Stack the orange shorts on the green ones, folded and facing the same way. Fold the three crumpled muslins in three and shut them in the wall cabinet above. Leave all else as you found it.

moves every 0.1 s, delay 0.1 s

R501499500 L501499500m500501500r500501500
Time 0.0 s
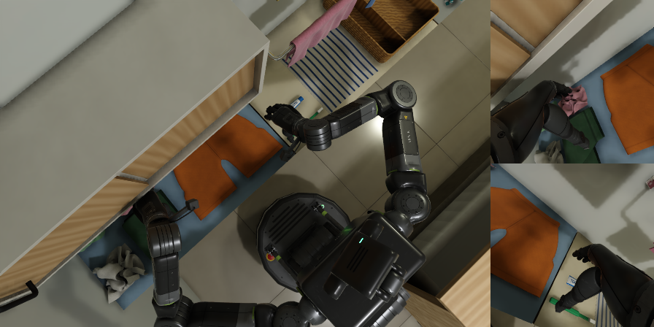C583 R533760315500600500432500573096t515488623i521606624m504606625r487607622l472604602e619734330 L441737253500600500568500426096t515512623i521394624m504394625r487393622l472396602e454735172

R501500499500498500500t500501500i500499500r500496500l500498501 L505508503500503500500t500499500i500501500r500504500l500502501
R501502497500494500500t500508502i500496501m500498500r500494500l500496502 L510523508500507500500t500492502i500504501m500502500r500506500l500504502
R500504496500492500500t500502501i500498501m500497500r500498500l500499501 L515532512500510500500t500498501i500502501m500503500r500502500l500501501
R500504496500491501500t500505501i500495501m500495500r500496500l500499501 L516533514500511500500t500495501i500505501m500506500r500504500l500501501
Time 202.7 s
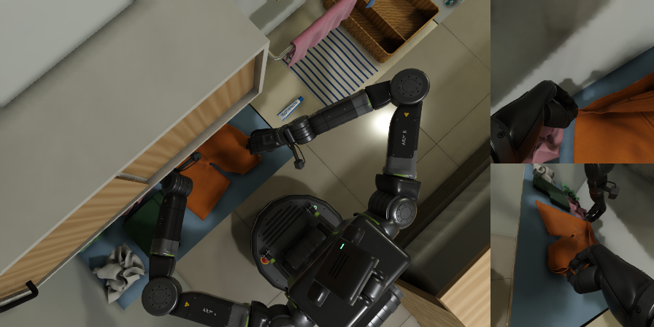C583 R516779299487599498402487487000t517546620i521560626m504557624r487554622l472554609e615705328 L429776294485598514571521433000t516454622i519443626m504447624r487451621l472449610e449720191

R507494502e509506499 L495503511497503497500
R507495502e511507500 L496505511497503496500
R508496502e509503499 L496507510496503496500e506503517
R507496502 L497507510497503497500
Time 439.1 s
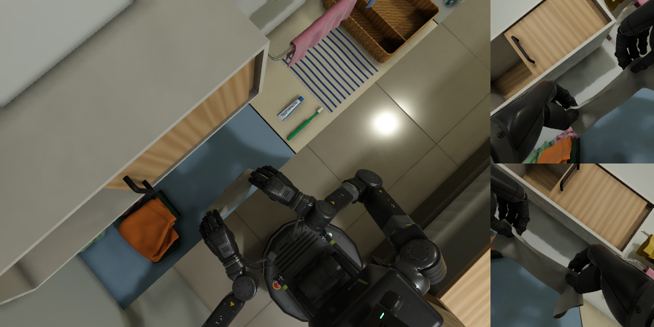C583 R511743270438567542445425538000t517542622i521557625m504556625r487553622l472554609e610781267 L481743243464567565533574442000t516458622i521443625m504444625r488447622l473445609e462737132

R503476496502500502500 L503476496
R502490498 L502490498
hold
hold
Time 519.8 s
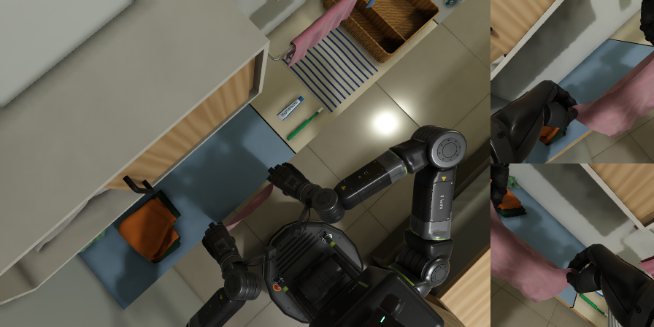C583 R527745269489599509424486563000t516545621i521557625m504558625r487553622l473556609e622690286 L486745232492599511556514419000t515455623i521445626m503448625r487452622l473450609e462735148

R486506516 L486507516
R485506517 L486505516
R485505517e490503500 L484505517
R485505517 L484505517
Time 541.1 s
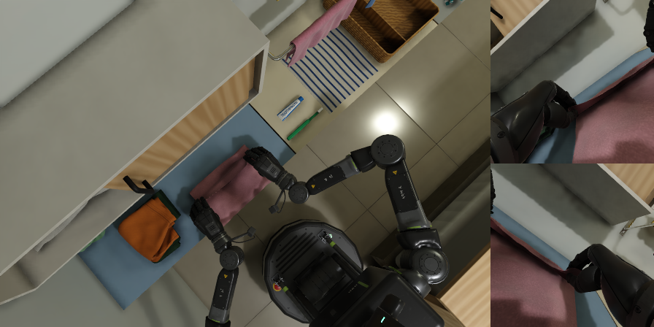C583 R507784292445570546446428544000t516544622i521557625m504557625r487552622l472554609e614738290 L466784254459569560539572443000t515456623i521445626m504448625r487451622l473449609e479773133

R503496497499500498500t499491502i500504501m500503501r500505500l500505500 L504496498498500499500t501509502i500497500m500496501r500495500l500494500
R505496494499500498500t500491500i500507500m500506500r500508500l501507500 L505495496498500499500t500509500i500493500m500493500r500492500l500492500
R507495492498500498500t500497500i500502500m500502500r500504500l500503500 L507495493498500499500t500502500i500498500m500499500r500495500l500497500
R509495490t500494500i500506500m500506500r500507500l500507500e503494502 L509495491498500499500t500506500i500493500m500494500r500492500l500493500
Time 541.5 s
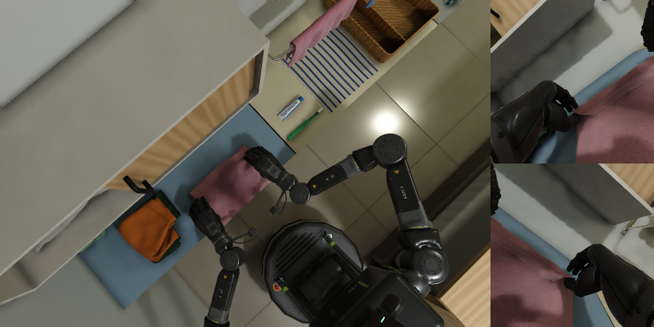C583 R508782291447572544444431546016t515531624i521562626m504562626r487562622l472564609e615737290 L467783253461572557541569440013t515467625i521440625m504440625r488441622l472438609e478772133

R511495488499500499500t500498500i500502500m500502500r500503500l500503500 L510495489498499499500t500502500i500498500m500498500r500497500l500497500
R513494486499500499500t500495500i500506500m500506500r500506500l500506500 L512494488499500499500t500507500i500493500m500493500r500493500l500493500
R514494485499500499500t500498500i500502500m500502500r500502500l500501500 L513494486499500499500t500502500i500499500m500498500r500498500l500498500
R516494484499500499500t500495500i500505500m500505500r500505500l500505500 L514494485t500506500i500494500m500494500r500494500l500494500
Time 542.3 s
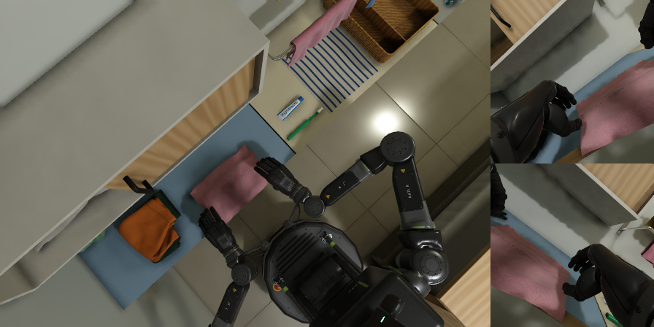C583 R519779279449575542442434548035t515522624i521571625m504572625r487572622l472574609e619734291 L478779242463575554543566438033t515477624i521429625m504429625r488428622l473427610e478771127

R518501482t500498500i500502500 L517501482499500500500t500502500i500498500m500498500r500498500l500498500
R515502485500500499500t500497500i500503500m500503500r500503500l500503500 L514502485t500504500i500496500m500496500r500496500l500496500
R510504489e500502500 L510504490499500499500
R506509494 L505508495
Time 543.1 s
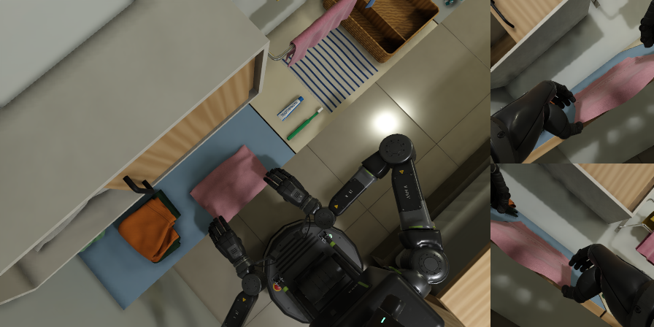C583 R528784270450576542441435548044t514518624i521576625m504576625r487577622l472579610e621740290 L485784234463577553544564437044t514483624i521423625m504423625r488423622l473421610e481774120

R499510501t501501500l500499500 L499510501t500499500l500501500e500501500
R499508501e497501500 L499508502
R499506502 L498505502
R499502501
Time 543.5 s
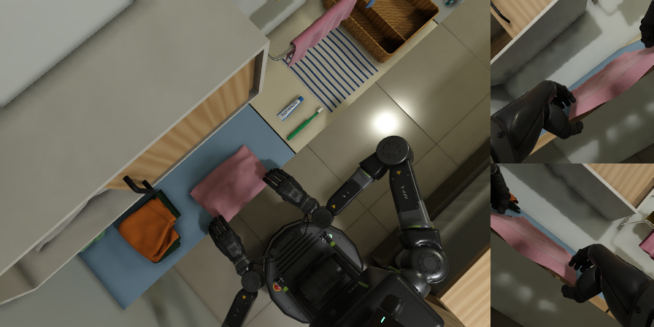C583 R527790271451576542441435548042t515518624i521575625m504575625r487576622l472578610e620742290 L484790234463577553544564437043t515482624i521424625m504424625r488424622l473422610e482775120

hold
L501499499
hold
R500499500t500502500i500498500m500498500r500498500l500498500 Lt500498500i500503500m500503500r500502500l500501500
R500500500501500501500t500504500m500499500 L501501500502500502500t500496500i500502500m500501500l500502500
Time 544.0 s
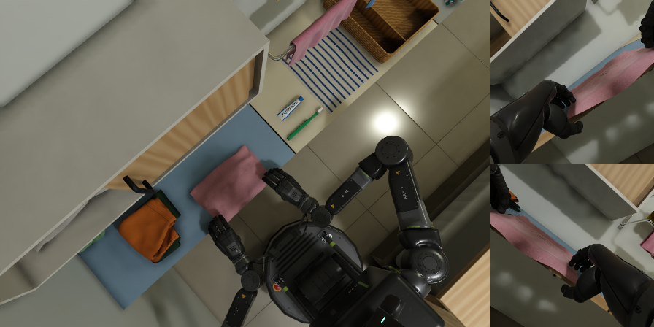C583 R527790271450576542441435548042t515518624i521575625m504575625r487576622l472578610e620742290 L484790235464577553544564437042t515482624i521424625m504424625r488424622l473422610e482775120

R500501499502500503500t500501500i500498500m500498500r500498500l500499500 L501502500503500503500t500498500i500502500m500502500r500502500l500501500
R501502499503500504500t500502500i500498500r500497500l500497500 L501502500504500503500t500497500i500502500r500503500l500504500
R500501500503500504500t500509498i500494499m500497499r500495500l500495500 L501500500504500503500t501490498i500506499m500504499r500506500l500507500
R499500501503500503500t500504500i500496500m500495500l501497500 L500499500503500502500t500496500i500504500m500505500r500504500l500503500
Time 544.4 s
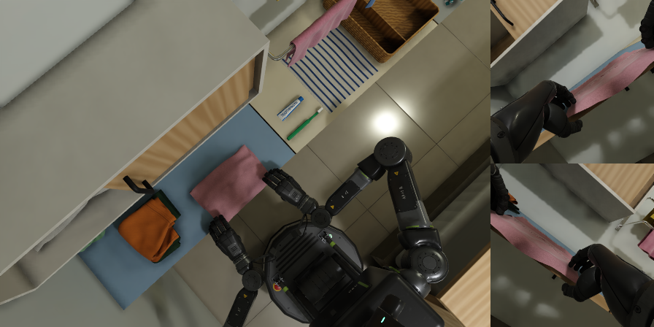C583 R526791271447573544444431546036t515521624i521572625m504573625r487573622l472575610e620744289 L484791235461573556541569440036t515478624i521428625m504427625r488427622l473426610e484776119

R499498501502500503500t500501500i500499500m500499500r500495500l501495500 L499498501503500502500t500494499i500503500m500502500r500505500l500504500
R499497501501500501500t501509498i500495499m500497499r500495500l500495500 L499497501501500501500t499502501i500500501m500501501r500502500l500502500
R499497501499500499500t500502501i500496500m500496500 L500497501499500499500t500498500i500504500m500505500r500504500l500505500
R499496501498500497500t499501501l500498500 L499496501497500498500i500505500
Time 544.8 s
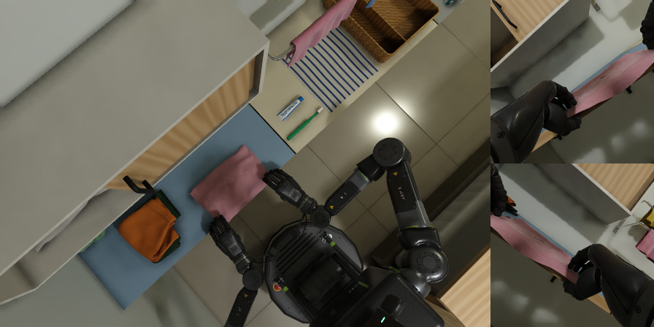C583 R525791272446571545446429545023t516530623i521567625m504569624r487566622l472568610e620745289 L484791235460571558540571442027t515473624i521431626m504430626r488433622l473430610e485777119

R500496501497500496500t499500502i500498501m500496501r500497500l500497500 L499495501496500497500t500496499i500503499m500501499r500504500l500504500
R499495501496500495500t500501500i500499500m500498500 L499495501495500496500t501487497i500507498m500502499r500504500l500504500
R499495501495500494500t501513497i500493498m500497499r500495500l500495500 L500495501493500496500t500498500i500504500m500505500
R499495500494500493500t502524492i500487496m501493498r500495500l500495500e498486503 L500495502492500495500t500500502i500502501m500504501
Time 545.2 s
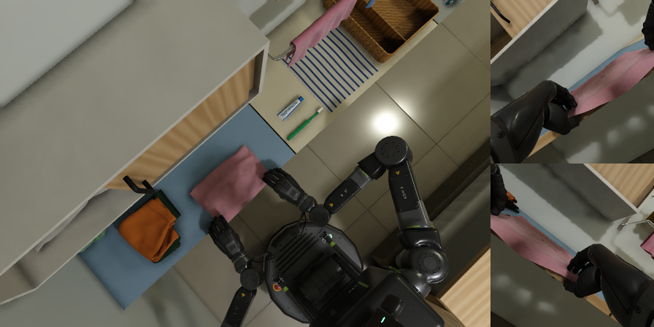C583 R525790272450576542441435548019t515530624i521564625m504565625r488563622l472565610e620743289 L483790236463576553543565437013t516465622i521439624m504435625r488438622l473436610e483775121

R499495500494500493500t503527489i499485495m501492497 L500495502492500494500t499502502i500501501m500504501r500502500l500502500
R499494501494500493500m500493498l500497500 L500494501492500494500i500501500m500501500r500503500l500503500
R499494501493500492500t502515493i499489497r500498500 L500494501492500495500t501487496i500508498m500505498r500507500l500506500
R499493501494500492500t502512495i500490497m500498500r500498500l500498500 L499493502492500495500t502477491i499513496m500507497l500506500
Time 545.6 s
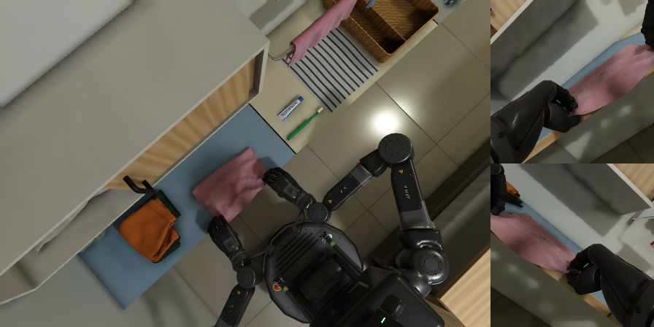C583 R525788273459584534435446554000t515545620i520558624m504557623r488558622l472560610e619737291 L483788236470585544548553430011t515466624i521440625m504440625r488441622l473439610e479772125

R499492501494500493500t502510496r500497500l500498500 L498493502492500495500t503477490i499513495m501507497
R498493502495500494500t503512495i500488496m500497500l500497500 L498492502494500496500t502486494i500507497m501504499r500502500
R498493502497500496500t503513494r500498500 L498493503496500497500t501490496i500506498m500501500l500501500e493492509
R499496501498500498500t503515493i499486495m500497499 L500496501498500498500t501490496r500502500l500501500
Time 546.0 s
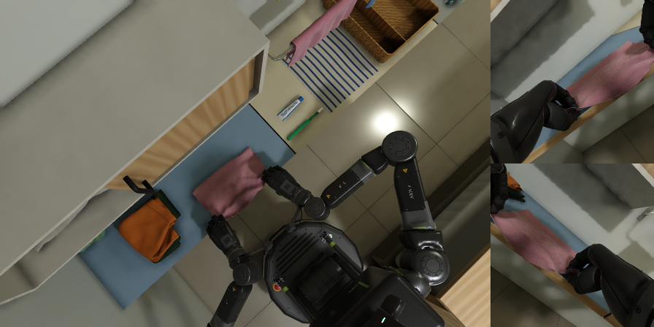C583 R524786273468591527430458558000t515546620i521558625m504556623r488555622l472557610e619732291 L483786237476591535551542425000t516457622i521445624m505446623r488446622l473444610e476769130

Rt503516493i499485495m500497499r500498500l501499500 Lt501489496i499508497m500502500l500502500
Rt503517492i499485494m500496498 L501498499t502487495i499509497
Rt503518491i498484493l500499500 Lt501494498i500506498m500500501
R501499499t503519491i498483493m501495498r500499500l500498500 Li500507498m500501500r500501500
Lt501493498l500501500
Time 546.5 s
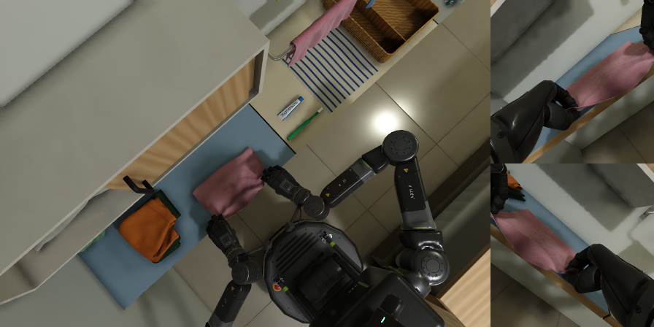C583 R524785273469591526430459558000t515547620i522558625m504554623r488553622l473556610e619731292 L483785237477591534552541425000t515457622i521444625m504446624r488448622l473446610e475768131

hold
Ri498482493r500499500 Lr500501500
Lt501492497i499507498m500502500l500501500
Ri498481493
Rt503519490m500494498 Lr500501500
Rl500499500 Li499508497m500502499l500501500
Rr500499500 Lt501491497
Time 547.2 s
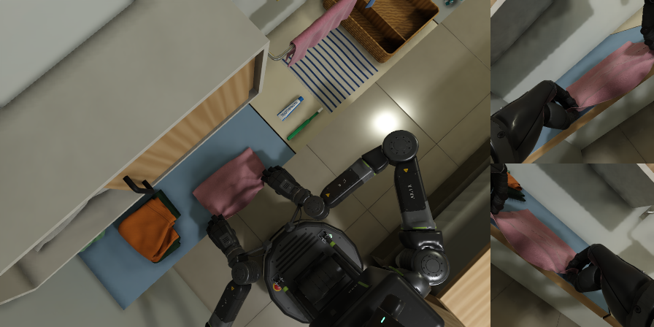C583 R524785273469591526430459558000t515547621i523558626m504554624r488552622l472554610e619731292 L483785237477591534552541425000t515457623i521445625m504447624r488450622l473448610e475768131

Rt503520490i497481492
R501497499 L501497498
R504494497500500499500m500494497 L504494495499500499500
R506490496499500498500r500499500l500499500e501491501 L506490493498500499500r500501500
R507489495e501490501 L506489492
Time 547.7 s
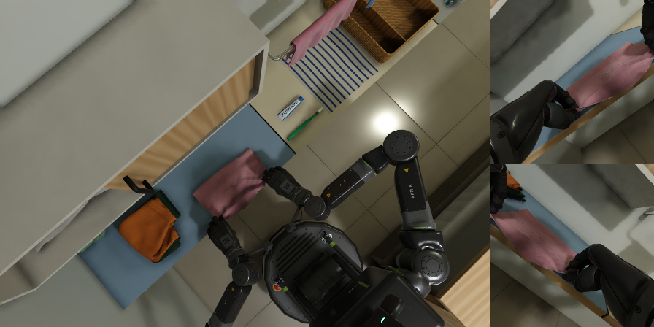C583 R525784273469592526429460558000t515548621i521558626m503554624r488551622l472553610e619730292 L484784236478592533552540424000t515457623i521445625m504447624r488450622l473448610e475768131

R507489494499500498500 L506489492498500499500
R507490493498500498500 L507490492497500498500
R506490494498500497500 L507490492497500498500
R506491494497500496500 L508491492497500497500
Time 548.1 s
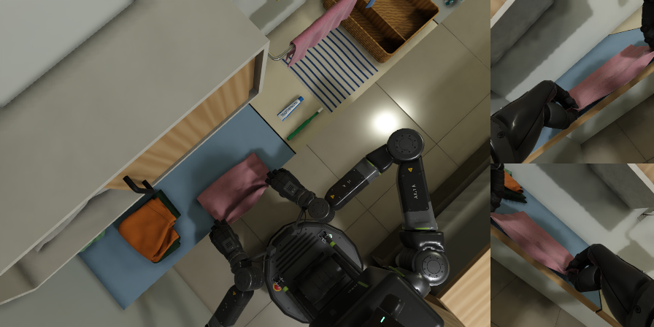C583 R527780271471593524429463559000t515548621i521559626m503554624r488550622l472552610e620727292 L486780233479593530553537423000t515457623i521445625m504447624r488451622l473448610e474766132

R505490494497500496500 L508491492496500497500
R505490494497500496500 L508490492495500497500
R506491493496500496500 L508490492495500497500
R507491493496500496500 L508491492495500497500
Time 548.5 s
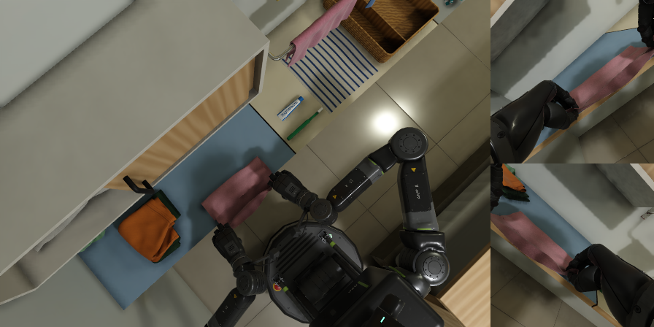C583 R530777268478596519426471561000t515548621i521559626m503554624r488550622l472552610e620723292 L489776229483596524554529421000t515457623i521445625m504447624r488451622l473448610e473764133

R506493494497500496500 L507493493496500498500
R503496496 L504495496
R501498498
hold
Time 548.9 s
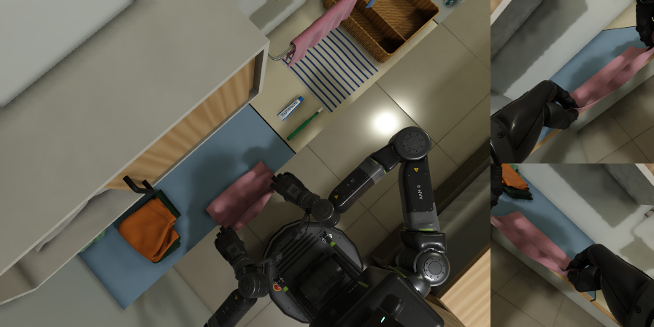C583 R532775266482597516425476562000t515548621i521559626m503554624r488550622l472552610e620721292 L492774227486597520555525420000t515457623i521445625m504447624r488451622l473448610e472763136

hold
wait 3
R502497501497500497500 L501497499496500497500
R503494503495500493500 L502494499493500495500
R501492504494500492500e500485499 L500492501492500494500t501489496i500509497m500502499
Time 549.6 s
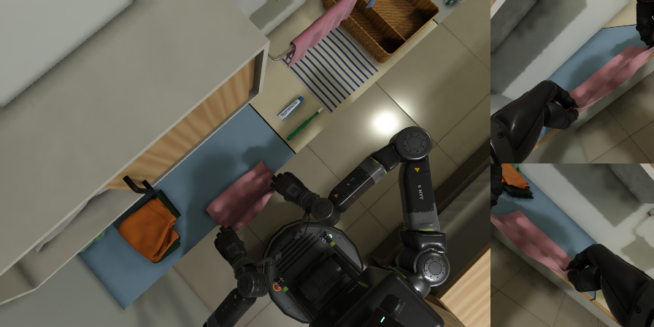C583 R532774266485598513425480563000t515548621i521559626m503554624r488550622l472552610e620720292 L492774227488598516556520419000t515457623i521445625m504447624r488451622l473448610e471763137

R499493504494500493500 L498493503492500494500t501491496i500508497
R497493506494500493500 L493493506492500495500
R495493508494500493500 L491493509492500495500
R493494509494500493500 L490493512493500495500t501491497
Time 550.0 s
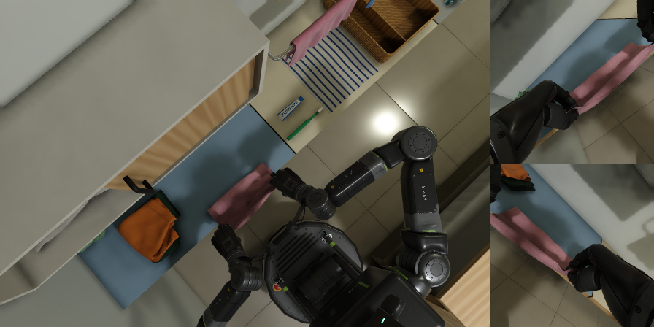C583 R532771268496600504423494564000t515548621i521559626m503554624r488550622l472552610e620715292 L490772228496600504557506418000t515458623i521445625m504447624r488451622l473448610e470759143

R492496509495500493500 L490496512493500495500
R493498508495500494500 L490498510494500495500
R494500507495500495500 L491500509494500496500e498492511
R494502507496500495500 L491502509494500497500
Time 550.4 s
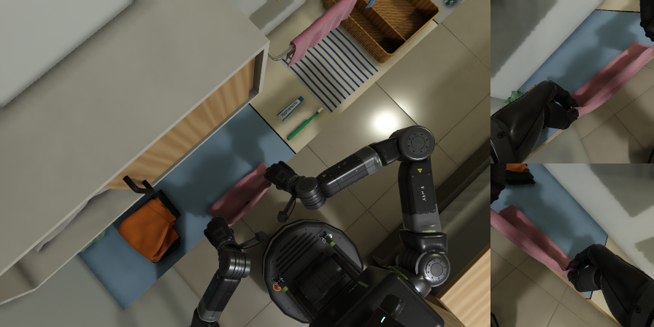C583 R529771271505600496423507564000t515548621i521559626m503554624r488550622l472552610e617713292 L486771233504600494556493418000t515457623i521445625m504447624r488451622l473448610e470757150

R494504507496500495500 L492504509495500497500t501489496i499509497
R494506507496500495500 L492507509495500496500t502486494i499511496m500503498
R495507506496500495500 L492507508495500496500t502483493i499513495m500504498
R497504503 L495504505t502486494i499511496m500503499l499501500
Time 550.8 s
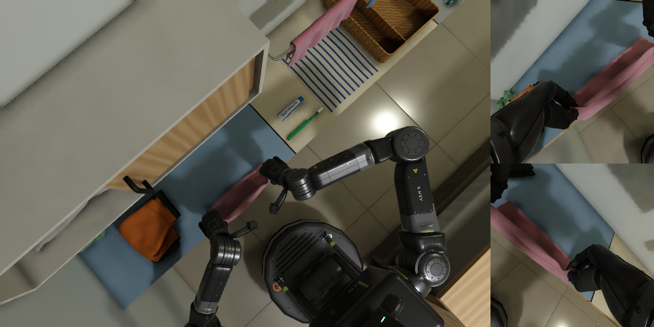C583 R526773274513599489424517563000t515548621i521559626m503554624r488550622l472552610e614713291 L482773237510598486556483419000t515457623i521445625m504447624r488451622l473448610e470755155

Lt501488495i499510496
L500499499t501491497i499509497
R501499500
Lt501490496r500501500
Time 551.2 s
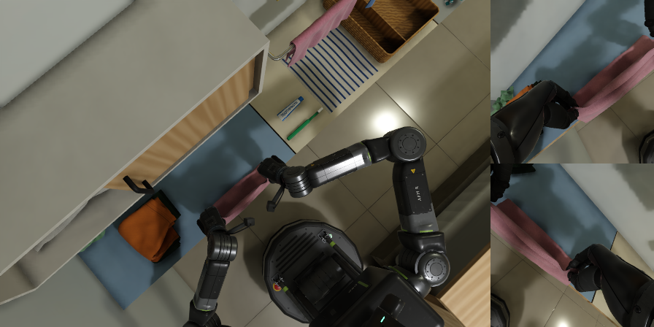C583 R525774275514598488424519563000t515548621i521559626m503554624r488550622l472552610e612714291 L482774238511598484555481419000t516457623i521445626m504448624r488451622l472449610e470754156

hold
Ll500501500
hold
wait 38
R499503502500500499500 L498503502499500500500
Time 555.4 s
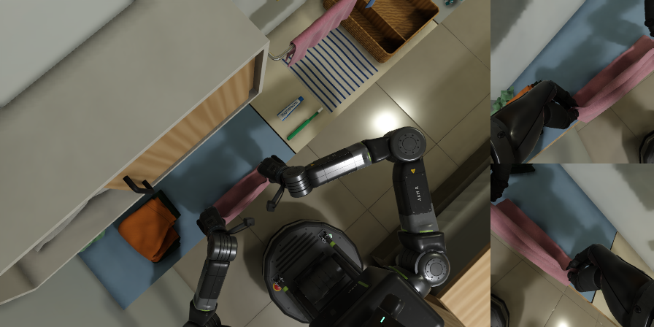C583 R525774275514598488424519563000t515548621i521559626m503554624r488550622l472552610e612714291 L481774238511598484556481419000t516457623i521445626m504448624r488452622l472450610e470754156

R497506504499500498500e494500499 L495506505498500499500
R496508504 L495508506
R496507504499500499500 L495508505499500499500t501487495i499511496m501503499
R498508503499500499500 L497507503499500499500t502484493i499512495m501504498
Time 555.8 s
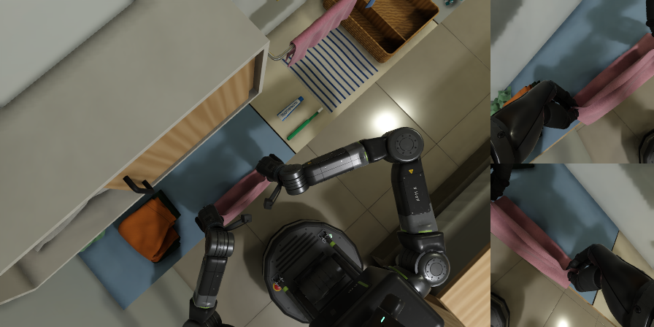C583 R524776276516598487425521562000t515548621i521559626m503554624r488550622l472552610e611714291 L480776240512598483555479419000t516457623i521445626m504448624r488452622l472450610e471755158

R498507503499500499500 L497506503499500499500t501490496i499509497m500502499
R499507502 L497507502
R499507502 L498507502499500500500
R499507502500500499500 L498507501t501489496
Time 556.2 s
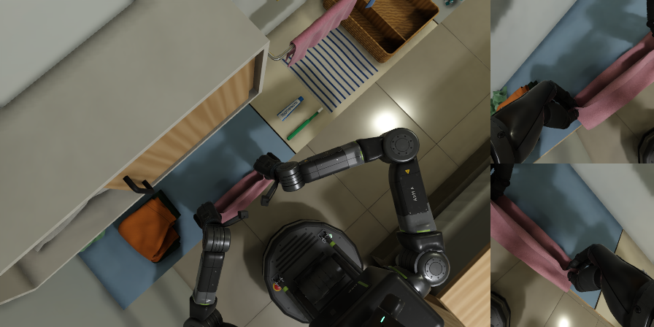C583 R523780278518597486425523562000t515548621i521559626m503554624r488550622l472552610e609716291 L478780241513597481555477420000t516458623i521446626m504448624r488452622l472450610e471756158

R499506501499500499500 L499505501
R500503500 L499503500500500500500t501486495i499511496m501503499
Lt502483493i499512495m501504499
Lt501489496i499509496m500503499
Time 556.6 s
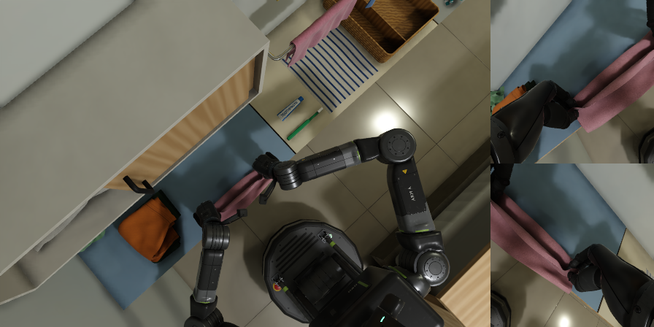C583 R522783278519597485425524562000t515548621i521559626m503554624r488550622l472552610e608718291 L478783242513597480555476420000t516458623i521446626m504448624r488452622l472450610e472756159

Lr500501500
hold
hold
Li499510497
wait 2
Ll500501500
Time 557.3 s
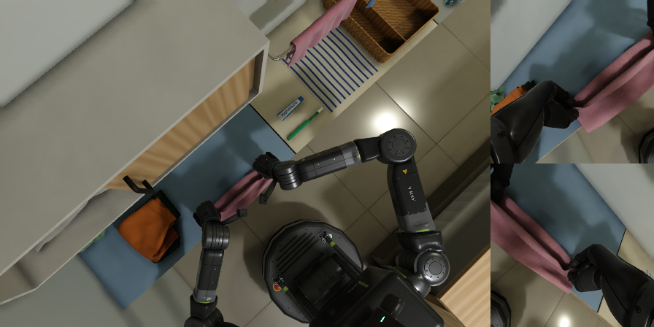C583 R522783278519597485425524562000t515548621i521559626m503554624r488550622l472552610e608718291 L478783242513597480555476420000t516458624i522446626m504449625r488453622l472450610e472756159

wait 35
R499499501 L500499501
R498499503 L498499502
R498499503 L497499502
R498499503 L498498502
